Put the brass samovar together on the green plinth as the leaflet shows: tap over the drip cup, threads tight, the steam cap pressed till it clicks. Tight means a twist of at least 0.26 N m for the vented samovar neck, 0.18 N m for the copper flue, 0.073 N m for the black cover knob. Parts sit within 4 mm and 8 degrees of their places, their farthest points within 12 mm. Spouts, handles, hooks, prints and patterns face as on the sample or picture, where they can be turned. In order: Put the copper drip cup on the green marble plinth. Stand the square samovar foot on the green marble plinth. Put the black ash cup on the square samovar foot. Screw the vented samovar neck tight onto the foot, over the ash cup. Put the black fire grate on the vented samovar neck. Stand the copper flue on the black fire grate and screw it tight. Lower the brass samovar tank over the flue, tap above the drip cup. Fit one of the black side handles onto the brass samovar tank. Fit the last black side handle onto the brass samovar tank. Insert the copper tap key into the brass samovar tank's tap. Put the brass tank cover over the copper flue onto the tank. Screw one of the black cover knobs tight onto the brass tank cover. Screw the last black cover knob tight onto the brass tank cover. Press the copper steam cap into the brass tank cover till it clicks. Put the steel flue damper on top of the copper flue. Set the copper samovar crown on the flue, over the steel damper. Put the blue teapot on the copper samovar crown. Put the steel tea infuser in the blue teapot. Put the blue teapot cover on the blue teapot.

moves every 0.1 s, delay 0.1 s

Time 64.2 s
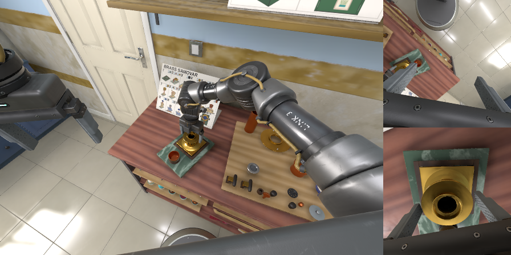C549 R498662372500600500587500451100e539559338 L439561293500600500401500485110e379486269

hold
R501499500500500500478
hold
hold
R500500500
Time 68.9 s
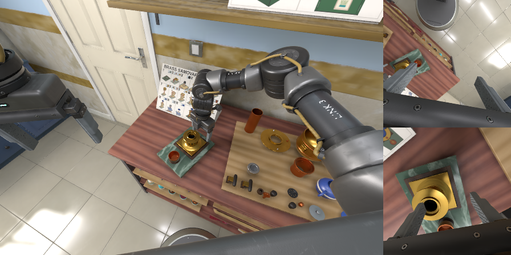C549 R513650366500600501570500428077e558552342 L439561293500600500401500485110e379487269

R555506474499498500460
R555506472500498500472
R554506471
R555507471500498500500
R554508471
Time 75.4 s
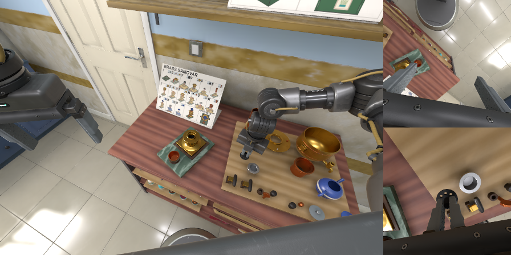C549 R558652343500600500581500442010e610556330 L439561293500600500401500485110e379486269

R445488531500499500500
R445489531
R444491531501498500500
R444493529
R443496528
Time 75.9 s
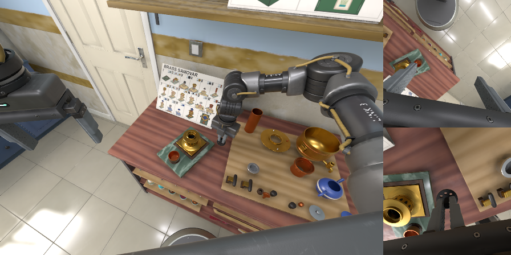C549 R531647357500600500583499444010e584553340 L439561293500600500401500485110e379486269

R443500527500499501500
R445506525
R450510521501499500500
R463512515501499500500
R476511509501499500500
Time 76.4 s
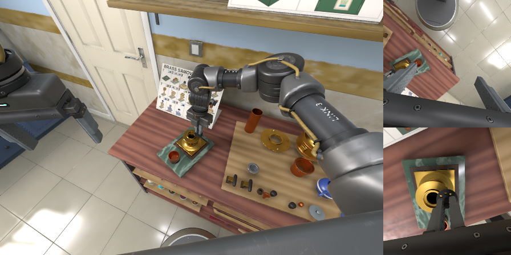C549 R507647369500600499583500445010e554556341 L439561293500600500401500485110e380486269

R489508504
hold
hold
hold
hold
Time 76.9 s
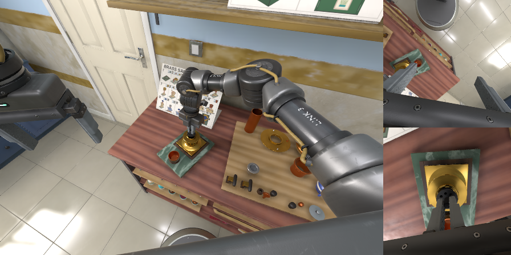C549 R498651372500600500584500446010e545558340 L439561293500600500401500485110e379486269

R500501500
R500503499
R500505499
R500505499
R500505500
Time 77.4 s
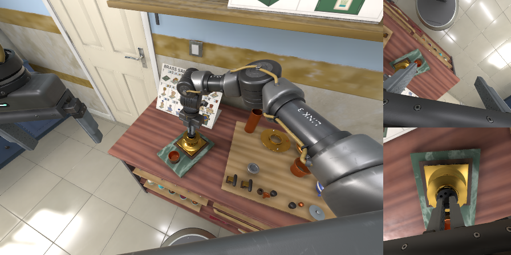C549 R498652372500600500584500446010e545559340 L439561293500600500401500485110e379486269

R500505500
R500505500
R501505500
R501504500
R501505500
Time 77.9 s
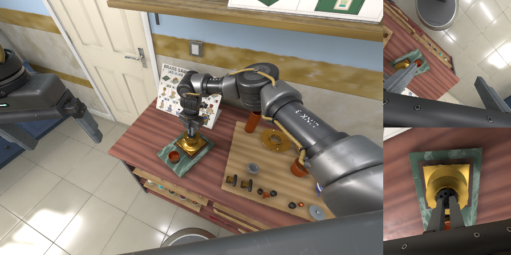C549 R498654372500600500584500446010e544561339 L439561293500600500401500485110e379486269

R500505500
R500505499
R500504499
hold
R500500500
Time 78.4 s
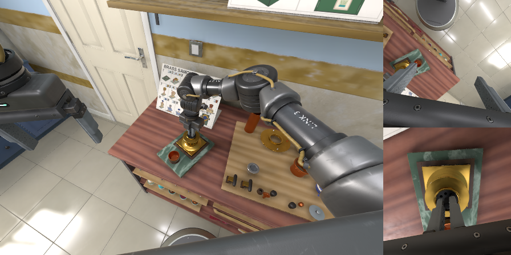C549 R498656372500600500584500446010e544562339 L439561293500600500401500485110e379486270

hold
hold
hold
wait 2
R500500499500500500513
hold
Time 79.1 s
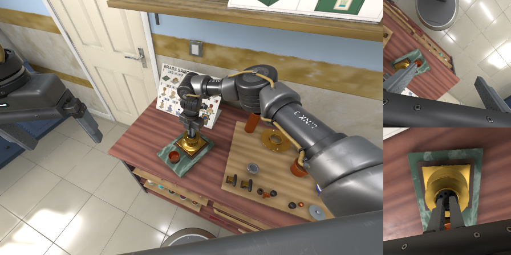C549 R498656372500600500584500446010e544562339 L439561293500600500401500485110e379486270

R500499500
hold
hold
hold
R500496500
R500489500
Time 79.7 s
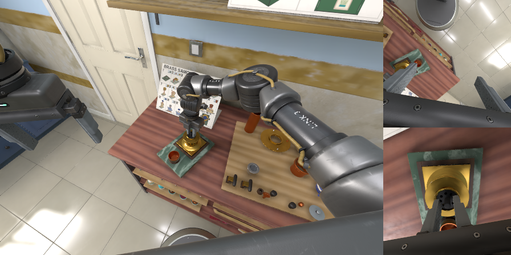C549 R498656372500600500584500446023e544562339 L439561293500600500401500485110e379486269

R505481501501498499500
R516474502503495498500
R528470504504493497540e530471506
R539465504505491497540e540465505 Le500500500
R546463503506490497540e545459502
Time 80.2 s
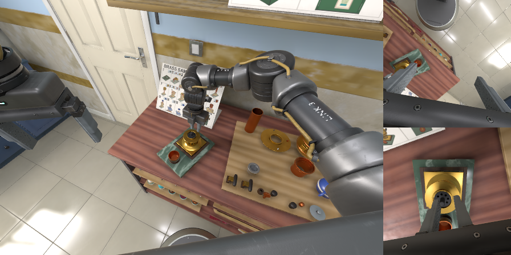C549 R505643373502600504587500451033e550553341 L439559293500600500401500485110e380485269

R548460501506489497535e547455499
R550465496506489497500e550461495
R550464494506488497500
R552469491506487497500
R553472488505487498500
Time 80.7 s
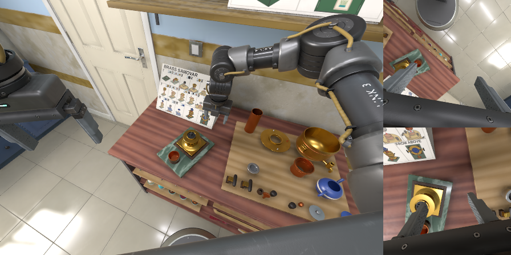C549 R529627372505599516595500469076e574536340 L439561293500600500401500485110e379486270

R554479487505487498500
R557487486505486499500
R557497490505485499500
R556509499505484499500
R553518511505484499500
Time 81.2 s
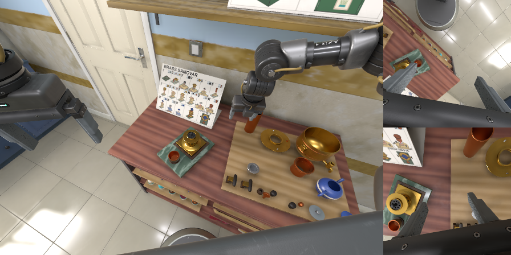C549 R555620367502597526600500492076e603529331 L439561293500600500401500485110e379487270

R548524523505484500500
R544524534505484500500
R540523540504484500500
R536520543504484501500
R532517543504485501500
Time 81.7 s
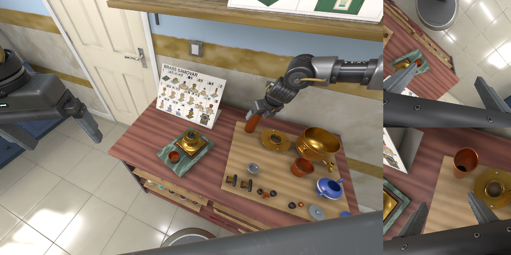C549 R575630379495595532599500516076e621539322 L439561293500600500401500485110e379486269

R528514539504487501500
R521509531503490501500
R512505521502493501500
R506503513501496500500
R503501507
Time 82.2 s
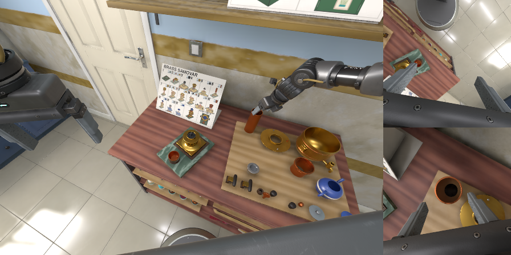C549 R587636396487593535593500536076e622545322 L439561293500600500401500485110e379486269

R501500503500499500500
hold
hold
hold
R498506502
R497513504
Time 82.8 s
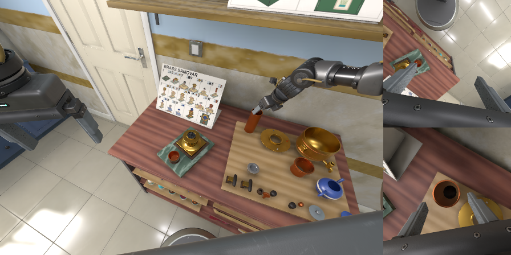C549 R588637397486593534593500537076e621546323 L439561293500600500401500485110e379486269

R497519506
R498520507e491509508
R497520507
R497518507501500500500
R498515506
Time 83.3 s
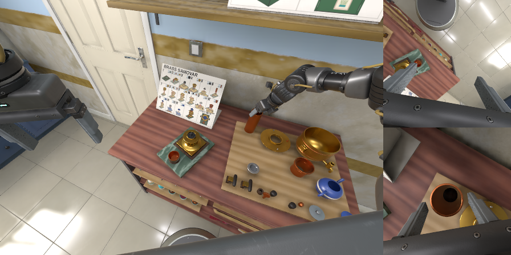C549 R586645400486593534593500537076e617550326 L439561293500600500401500485110e379486269

R498512504
hold
R499503500
hold
R500500500500500500472
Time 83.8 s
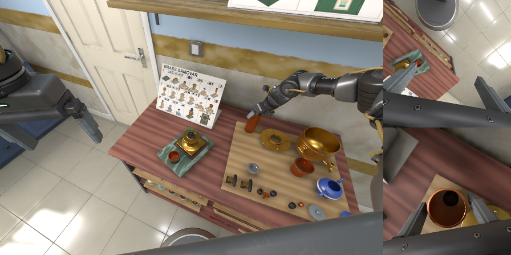C549 R585650402486593535593500537076e615554327 L439561293500600500401500485110e379486269

hold
hold
hold
hold
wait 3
R497488499500497500500
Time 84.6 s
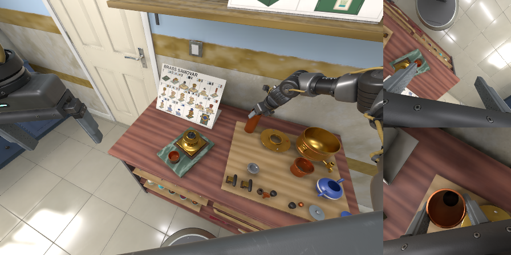C549 R585650402486593535593500537058e615554327 L439561293500600500401500485110e379486270

R492476496500493500500
R479466491500487500500
R465467483500483500500
R454470479500481500500
R449474477500480500500
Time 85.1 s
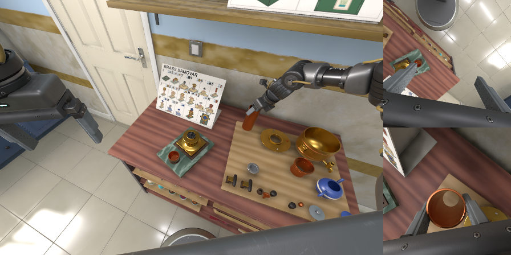C549 R576638397480593532585500553058e616547326 L439561293500600500401500485110e379486270

R447479477500479500500e488482506
R446481477500479500500
R446482478500480500500
R446483478499480500500
R447484479499480500500
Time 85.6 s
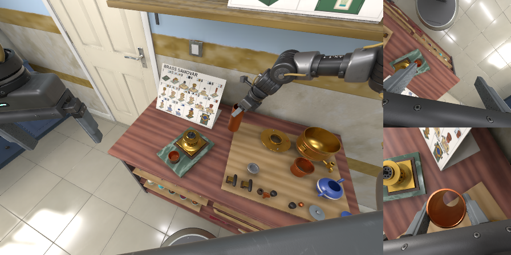C549 R551628386471593524563499578058e612538328 L439561293500600500401500485110e379486269

R447484479500480500500
R447483481500480501500
R449485482500480501500e469486511
R449485484500479500500e466486511
R450485486500479500500e463488511
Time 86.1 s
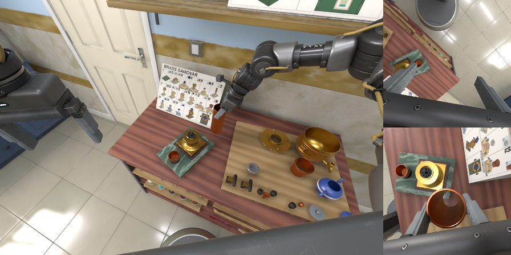C549 R527621377465593513534500594058e599533333 L439561293500600500401500485110e379486269

R451486489500480500500e462491510
R453488492500480500500
R455494494500480500500
R460499497500481500500
R469505499500485501500
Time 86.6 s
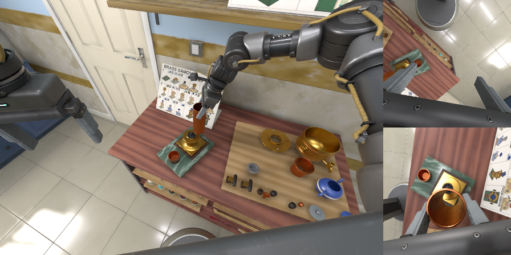C549 R504617372463593500500500600058e580529338 L439561293500600500401500485110e379486269

R480507500500490501500
R491506501500495500500
hold
hold
hold
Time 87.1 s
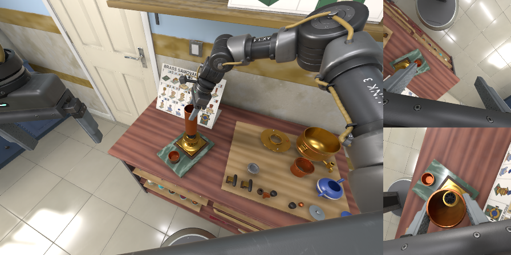C549 R497619372463593495488500599058e570531340 L439561293500600500401500485110e379486269

R500499499
R500500499
R500502498
R500504497
R500505497
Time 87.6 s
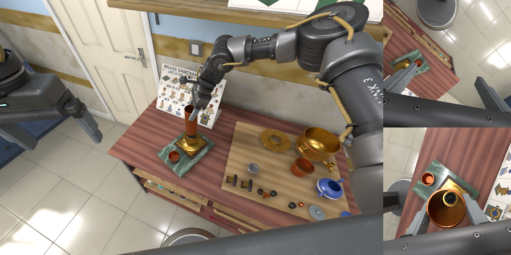C549 R497620372463593496488500599058e570531340 L439561293500600500401500485110e379486269

R500505498
R500505499
R500505500
R500505500
R501504500
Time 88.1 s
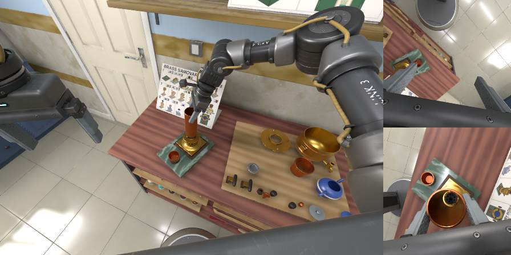C549 R497622371463593496488500599058e570533340 L439561293500600500401500485110e379486269

R501504499
R500505500
R500505499
R500505500
R500505500
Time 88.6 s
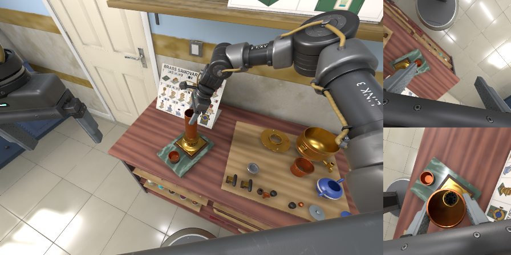C549 R497625371463593496488500599058e570534340 L439561293500600500401500485110e379486269

R500505500
R501504499
R501504499
R502504498
R501503498
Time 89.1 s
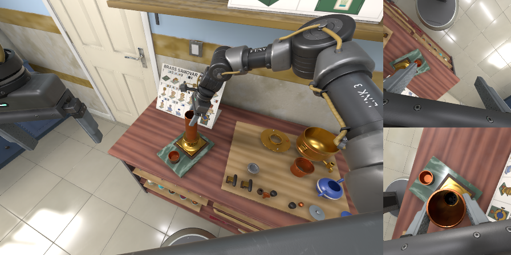C549 R497627371463593496488500599058e570536341 L439561293500600500401500485110e379486269

R500499500
R500499499
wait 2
R500499499
hold
R500499499500500500516
hold
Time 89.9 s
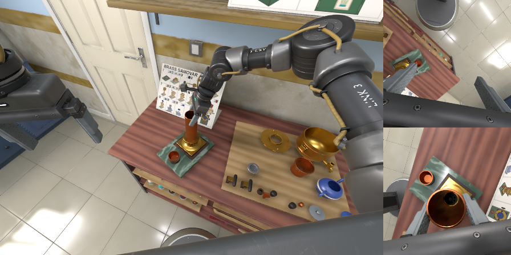C549 R497627371463593495488500599058e570536341 L439561293500600500401500485110e379486269

hold
hold
hold
R501501500501500495500
R502502500502500488500
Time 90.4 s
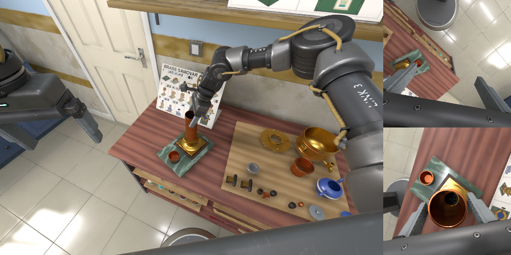C549 R497627371463593495488500599074e570536341 L439561293500600500401500485110e379486270

R501501500502500483500
R501500500502500480500
R502501500502500480500
R502500501503500481500
R503501500502500486500
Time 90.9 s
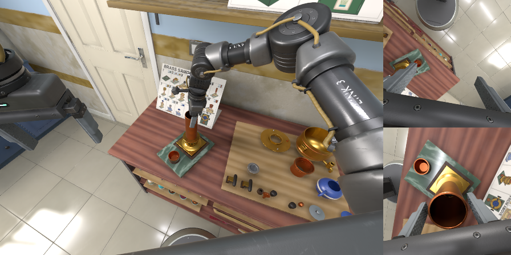C549 R498628371487599498488500599074e553531339 L439561293500600500401500485110e380486270

R502500500
hold
R501499500500500499474
hold
hold
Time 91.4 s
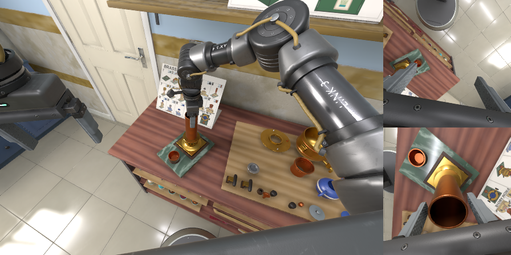C549 R498628371500600500488500599070e544530338 L439561293500600500401500485110e379486269

hold
hold
hold
R499500499500522500500
R499501499500545501500
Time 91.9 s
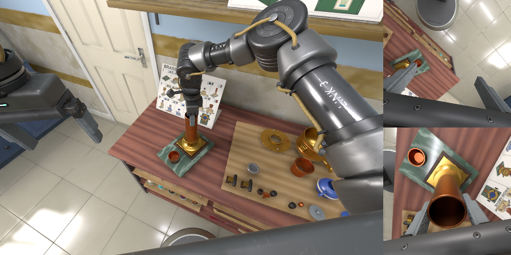C549 R498628371500600500489500599058e543530337 L439561293500600500401500485110e379486269

R499501499501561501500
R499501499501563501500
R499501499501563501500
R499501500501563501500
R499501500501563501500e504509502
